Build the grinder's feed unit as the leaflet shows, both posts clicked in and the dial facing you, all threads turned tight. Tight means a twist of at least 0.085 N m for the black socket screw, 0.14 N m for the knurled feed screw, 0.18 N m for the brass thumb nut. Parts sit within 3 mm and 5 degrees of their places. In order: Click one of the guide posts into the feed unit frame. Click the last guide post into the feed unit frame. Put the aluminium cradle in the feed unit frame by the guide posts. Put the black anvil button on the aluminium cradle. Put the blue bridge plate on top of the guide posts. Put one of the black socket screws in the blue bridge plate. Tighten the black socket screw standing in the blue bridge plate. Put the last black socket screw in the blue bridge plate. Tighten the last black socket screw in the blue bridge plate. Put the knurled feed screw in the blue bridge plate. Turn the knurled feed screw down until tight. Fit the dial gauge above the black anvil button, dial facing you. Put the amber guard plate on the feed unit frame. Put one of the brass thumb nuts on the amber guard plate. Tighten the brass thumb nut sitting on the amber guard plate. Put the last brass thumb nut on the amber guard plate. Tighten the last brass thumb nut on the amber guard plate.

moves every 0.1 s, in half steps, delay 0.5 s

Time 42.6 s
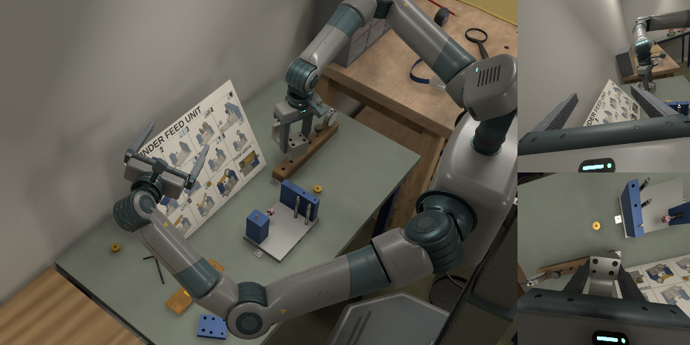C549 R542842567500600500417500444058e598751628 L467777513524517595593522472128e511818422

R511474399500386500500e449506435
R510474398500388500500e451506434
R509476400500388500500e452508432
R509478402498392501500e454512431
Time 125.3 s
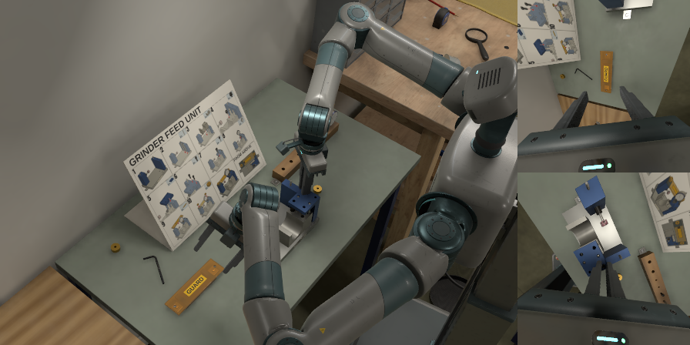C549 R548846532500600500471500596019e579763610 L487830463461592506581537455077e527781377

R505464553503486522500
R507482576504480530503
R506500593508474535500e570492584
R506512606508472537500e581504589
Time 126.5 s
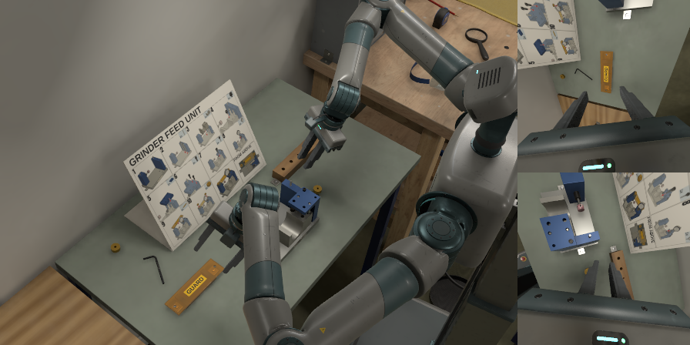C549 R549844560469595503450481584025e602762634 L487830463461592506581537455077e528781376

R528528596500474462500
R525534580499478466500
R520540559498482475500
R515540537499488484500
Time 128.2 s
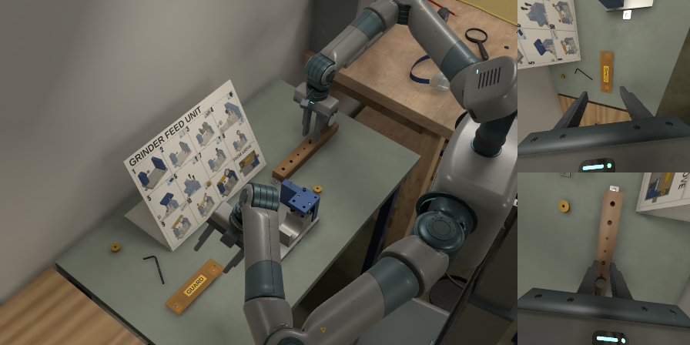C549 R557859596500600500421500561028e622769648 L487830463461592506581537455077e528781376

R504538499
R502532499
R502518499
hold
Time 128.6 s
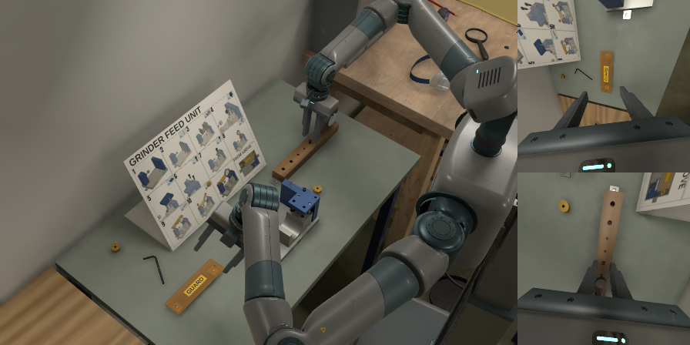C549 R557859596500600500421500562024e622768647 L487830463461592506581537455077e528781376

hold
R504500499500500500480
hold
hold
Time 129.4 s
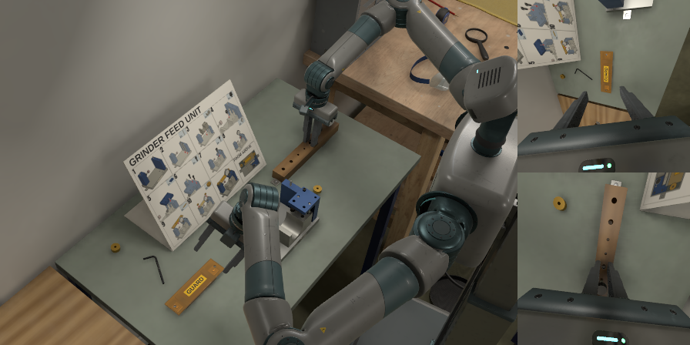C549 R558865596500600500421500562009e620772647 L487830463461592506581537455077e528781376

R502450493
R501418472
R501400447e478440478
R500404411e451438462
R499420384e432440449
R499438365
R500450355
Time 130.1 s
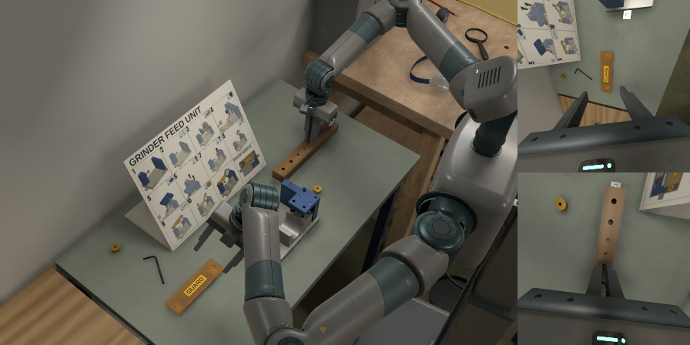C549 R558863595500600500421500562009e621771647 L487830463461592506581537455077e528781376

R500456350
R500458350
R500458350e407460405
R500460350e411460397
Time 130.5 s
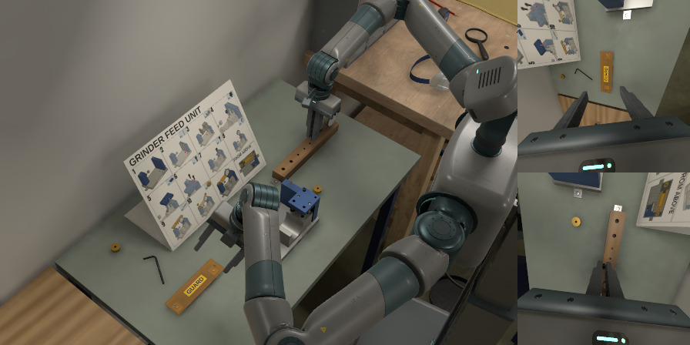C549 R557847582500600500421500562009e612759641 L488830463461592505581537455077e528781376

R500460350e414460390
R502464354
R500482375
R503506402
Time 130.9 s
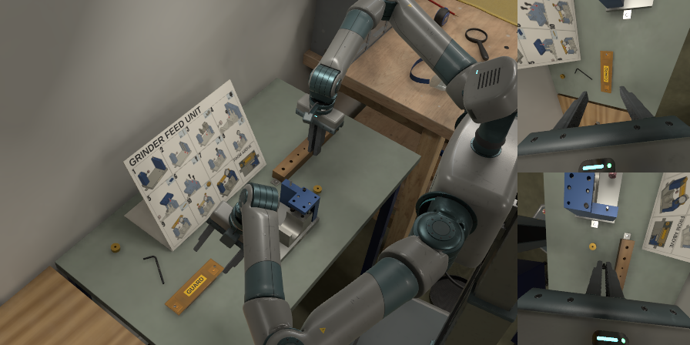C549 R556840559500600500421500562009e597753628 L487830463461592505581537455077e527781376

R501524441
R503534472
R503532491
R504526499
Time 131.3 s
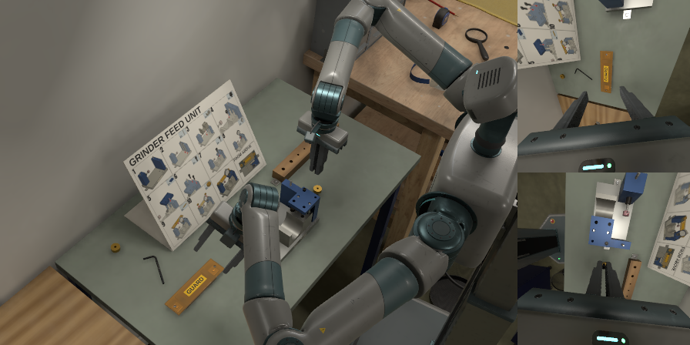C549 R556834535500600500421500561009e585747610 L487830463461592506581537455077e527781377

hold
hold
hold
hold
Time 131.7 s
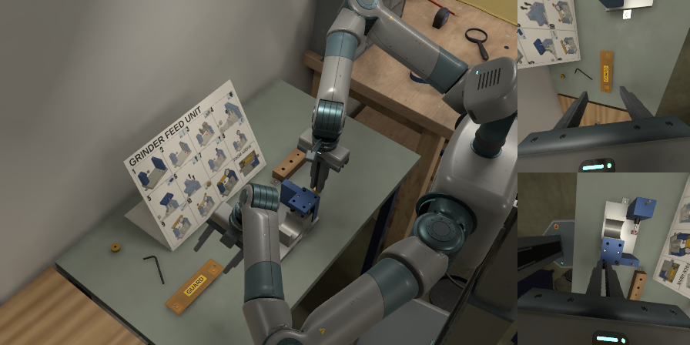C549 R556838526500600500421500562009e580749604 L487830463461592506581537455077e527781377

hold
hold
R503500501
R502504499
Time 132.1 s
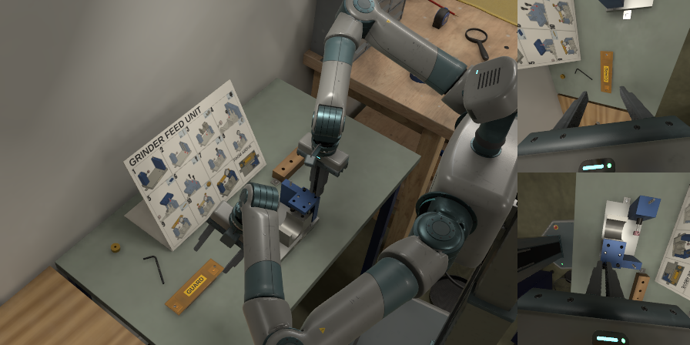C549 R556840525500600500421500562009e579751604 L487830463461592506581537455077e527781377

R502508499
R502512499
R503514501
R504514501
R504514501
R504514501
R503514501
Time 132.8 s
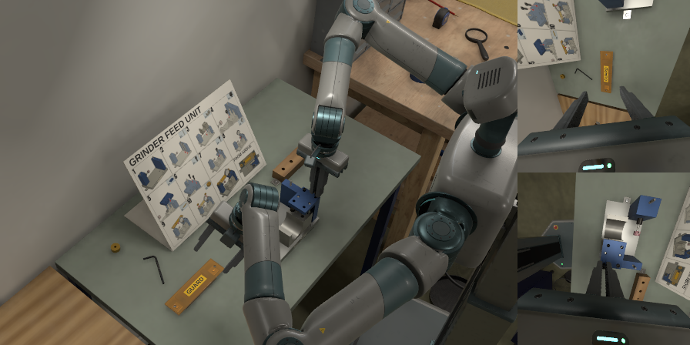C549 R556841525500600500421500561009e579751604 L487830463461592506581537455077e527781377

R503514501
R503514501
R504510501
R504498501
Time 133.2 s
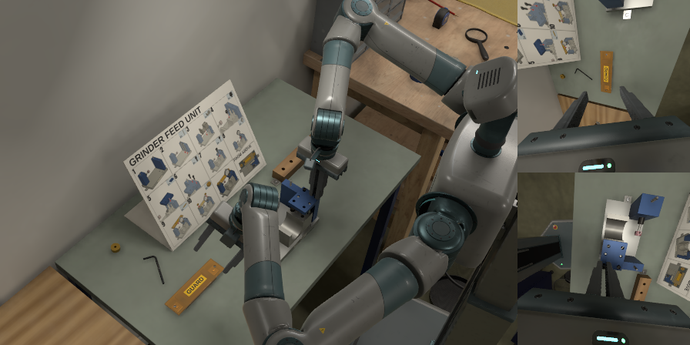C549 R556844525500600500421500562009e578753604 L487830463461592506581537455077e527781377

hold
hold
hold
hold
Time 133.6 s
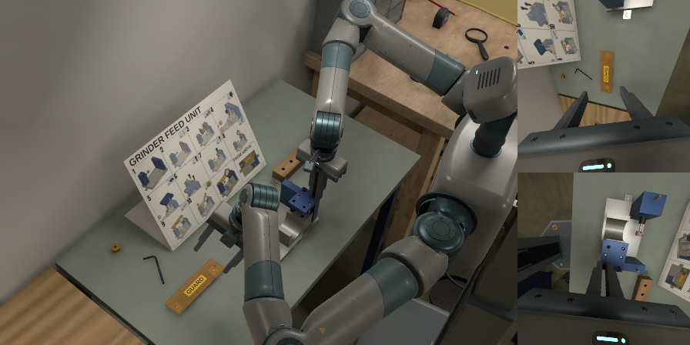C549 R556846525500600500421500562009e578754604 L487830463461592506581537455077e527781377

hold
R504498501500542500500
R504498501500584500500
R504498501500622500500
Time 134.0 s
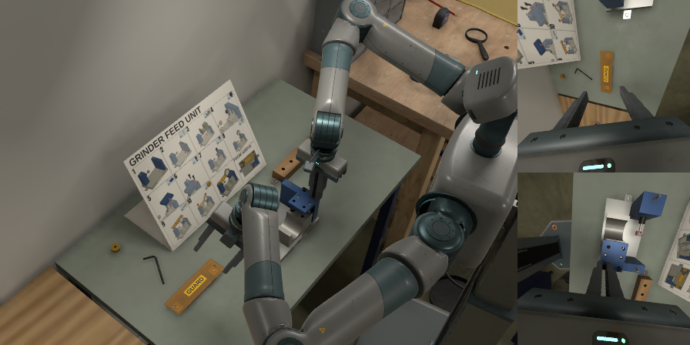C549 R556846525500600500421500562008e578754604 L487830463461592506581537455077e527781377

R504498501500636500500e502472487
R504498501500642500500
R504498501500642500500
R504498501500644500500
R504498501500644500500e505468484
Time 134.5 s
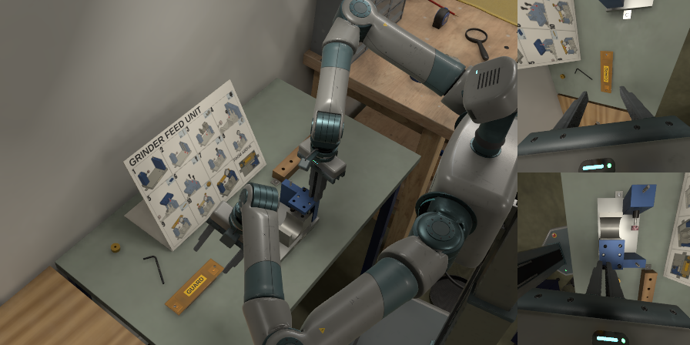C549 R556846525500600500445500584008e578753604 L487830463461592506581537455077e527781377

R504498501500644500500
R504498501500644500500
R506498498500642500500
R506498498500628500500
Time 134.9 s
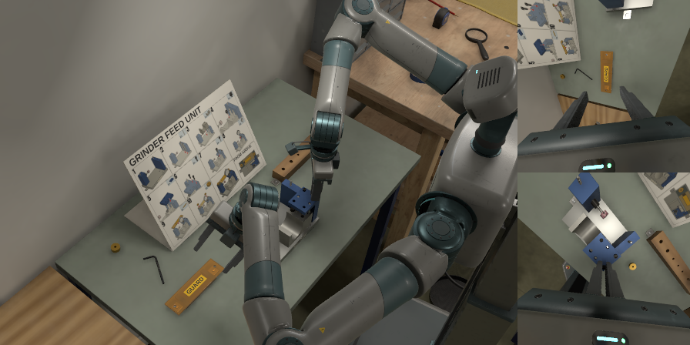C549 R555846526500600500517500598008e579748602 L487830463461592506581537455077e527781376

R504498499500556500500e501486489
R504498499500472500511
R503498497500402500500
R504498499500366500500
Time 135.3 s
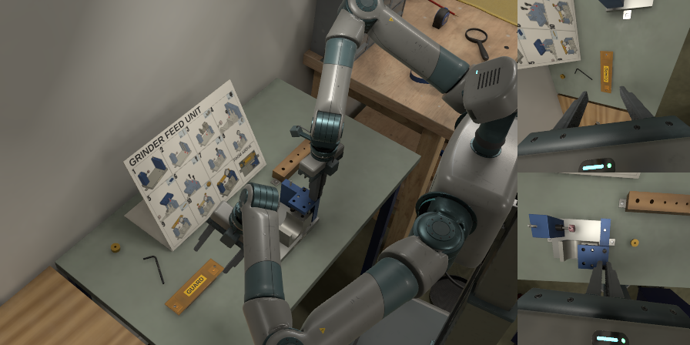C549 R556846526500600500581500558008e580743599 L487830463461592506581537455077e527781377

R503498501500354500500e493536517
R503500501500352500500
R504498501500352500500
R504500499500352500500
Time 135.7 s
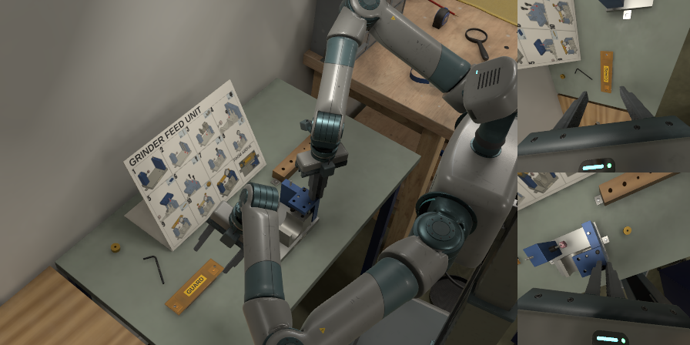C549 R556846526500600500586500551019e580742599 L487830463461592506581537455077e527781377

R504498499500352500500
R502498499500352500500e494534513
R503498501500352500500
R503498501500350500500
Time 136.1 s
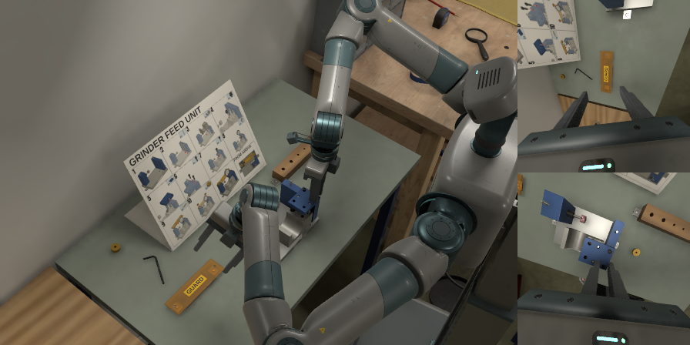C549 R556846526500600500534500594019e579746601 L487830463461592506581537455077e527781377

R503500501500350500500
R503500501500350500500e496528508
R503500501500352500500
R503498501500352500500
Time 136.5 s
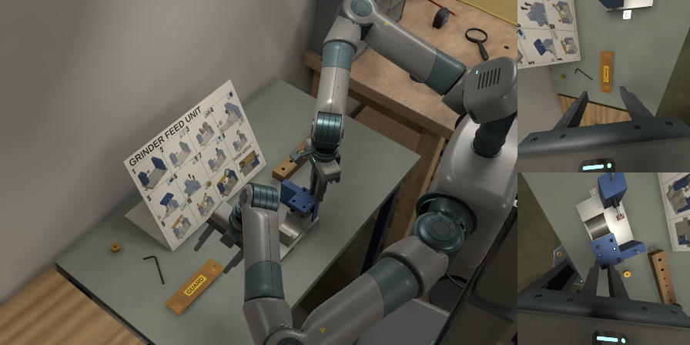C549 R556846525500600500456500590019e578751603 L487830463461592506581537455077e527781377

R504498501500352500500
R504498501500352500500e497524503
R502498499500352500500
R503498501500352500500
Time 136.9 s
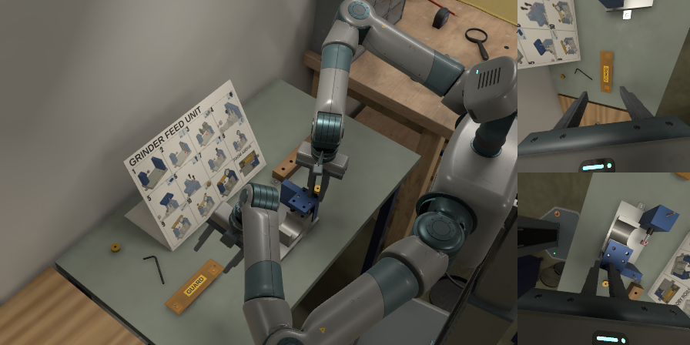C549 R556846526500600500402500521019e577757605 L487830463461592506581537455077e527781377

R503498501500350500500
R503498501500350500500e496522501
R503498501500350500500
R502500499500352500500
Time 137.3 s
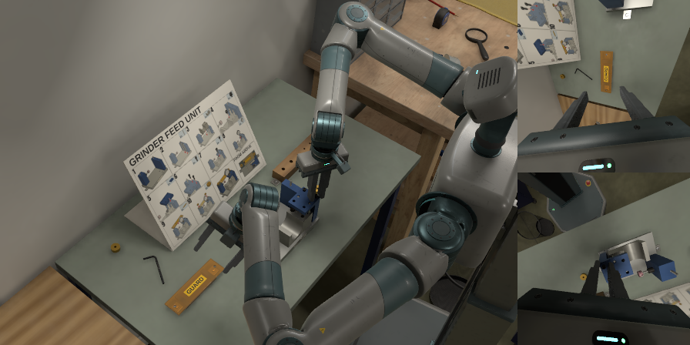C549 R556846526500600500411500454019e577760606 L487830463461592506581537455077e527781377

R504500499500352500500
R503498501501356502500e497516499
R503498501501380502500
R503498501500410500500
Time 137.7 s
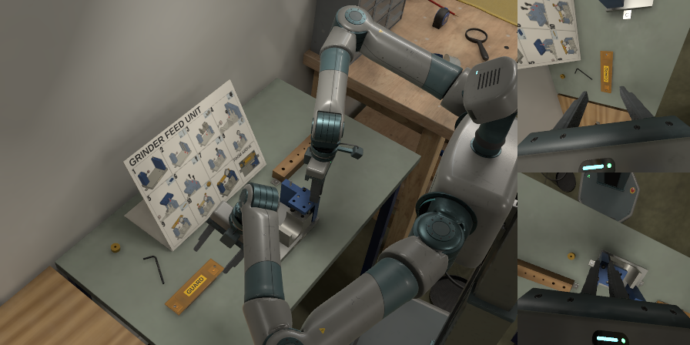C549 R556846526500600500482500402019e577764607 L487830463461592506581537455077e527781377

R504498501500434500500
R504498501500446500500
R503498501500450500500
R503498501500454500500
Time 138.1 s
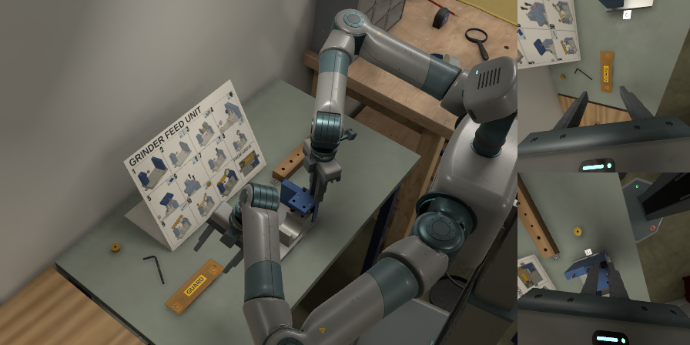C549 R556846525500600500555500417019e576767607 L487830463461592506581537455077e527781377

R503498501500466500500
hold
hold
hold
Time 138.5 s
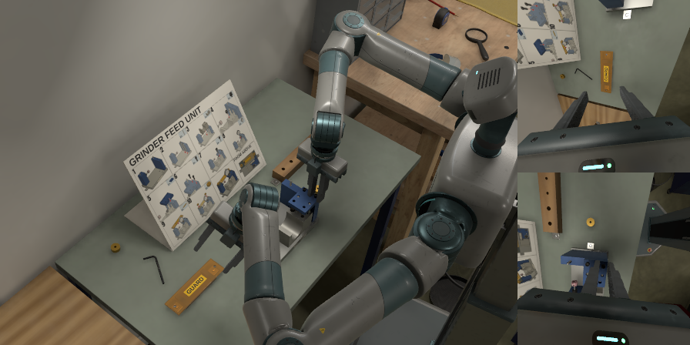C549 R556846525500600500580500440019e576768607 L487830463461592506581537455077e527781377

hold
R503500501500544500481
R503500501500588500500e501486496
R504500501500626500500
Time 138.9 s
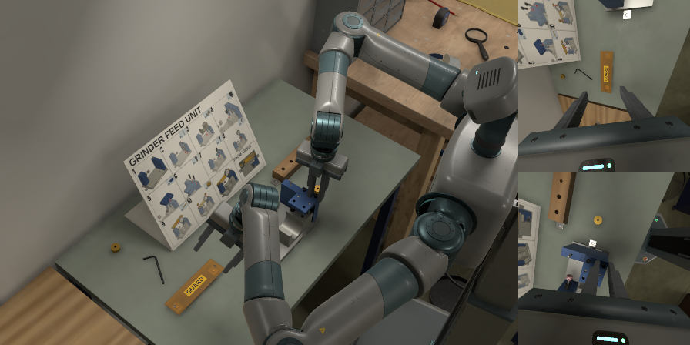C549 R556846526500600500588500453019e576769607 L487830463461592506581537455077e527781377

R504500501500642500500
R504500501500646500500
R504500499500648500500
R504500499500648500500e500480494
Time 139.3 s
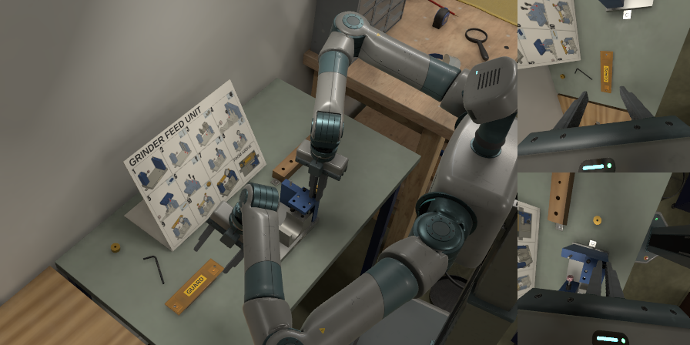C549 R556846526500600500579500439009e576768607 L487830463461592506581537455077e527781377

R504500499500650500500
R504500499500650500500
R504500499500644500500
R504500499500618500500
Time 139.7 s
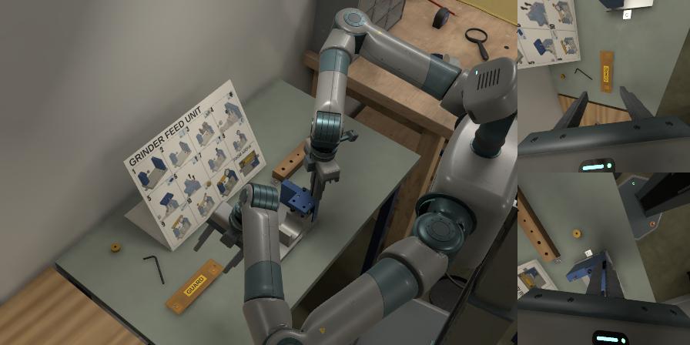C549 R556846526500600500524500403009e577766607 L487830463461592506581537455077e527781377

R504500499500590500500
R504500499500566500500
R504500499500556500500
R504500499500550500500e499492496
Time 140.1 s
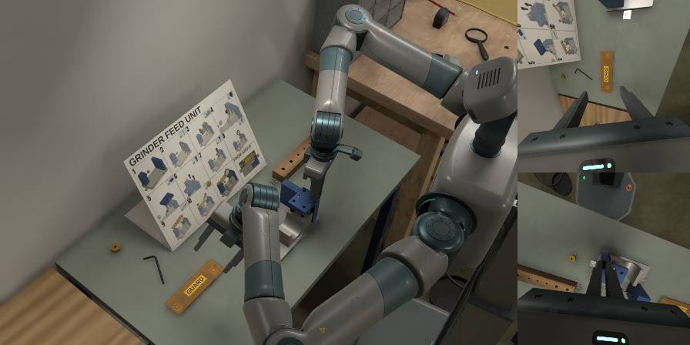C549 R556846526500600500439500421009e577762606 L487830463461592506581537455077e527781377

R504500499500550500500
R504500499500548500500
R504500499500548500500
R504500499500548500500
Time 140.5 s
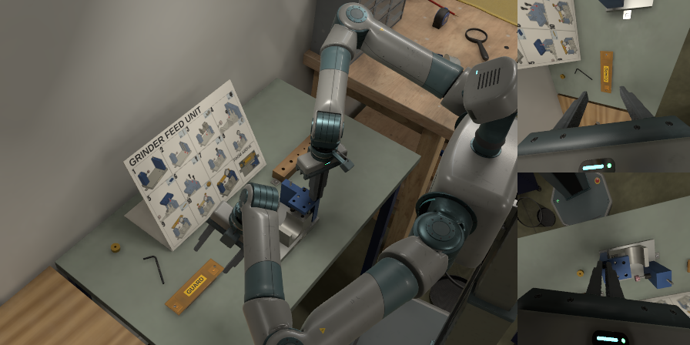C549 R556846526500600500412500452009e577761606 L487830463461592506581537455077e527781377

R504500499500548500500
R504500499500548500500
R504500499500554500500
R503500497500578500500e500484494
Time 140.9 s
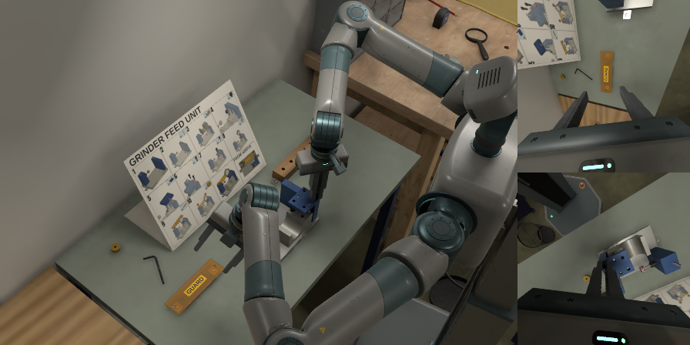C549 R556846526500600500402500481009e577759605 L487830463461592506581537455077e527781376

R503500497500608500500
R503500497501632502500
R503500497501642502500
R504500499499646503500e505472490
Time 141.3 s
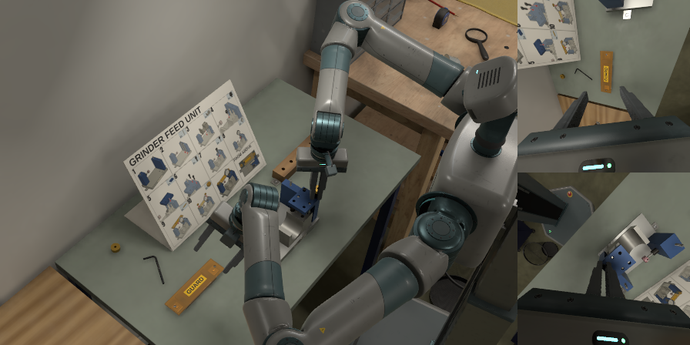C549 R556846526500600500400500507009e577758605 L487830463461592506581537455077e527781376

R504500499499648503500
R502500499498648501500
R502500499500650500500
R502500499500650500500
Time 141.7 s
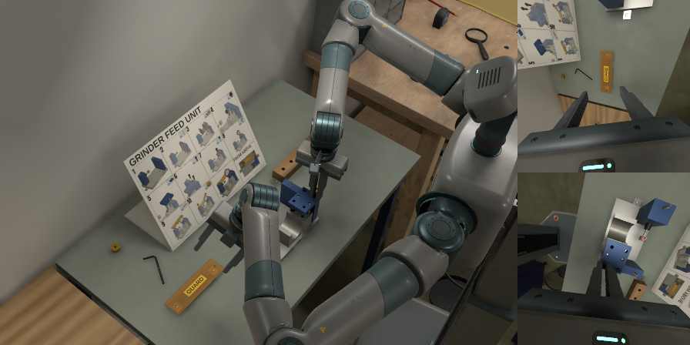C549 R556846526500600501418500557009e577755604 L487830463461592506581537455077e527781376

R502500499500650500500e503468484
R502500499501648502500
R502500499501648502500
R502500499501648502500
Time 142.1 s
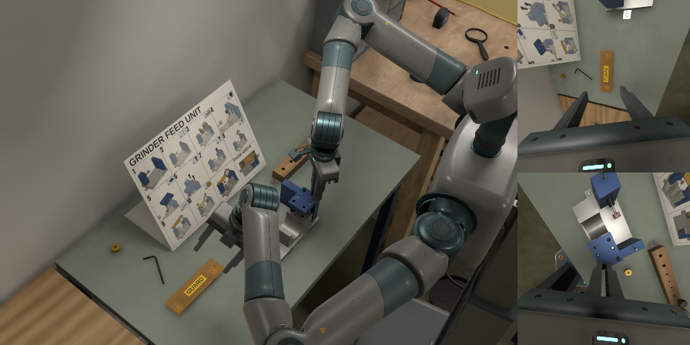C549 R556846526500600500492500600009e578750602 L487830463461592506581537455077e527781376

R502500499500634500500
R502500499500560500500
R502500499500474500510
R502500499500402500500e494528513
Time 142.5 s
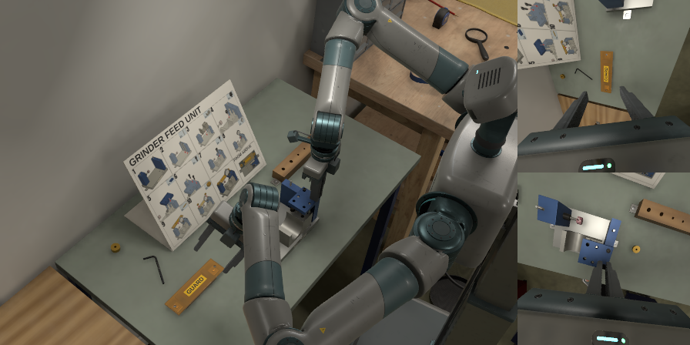C549 R556846526500600500566500575009e579744600 L487830463461592506581537455077e527781377

R503498501500366500500
R503498503500354500500
R505498503500352500500e495534516
R504498501500352500500
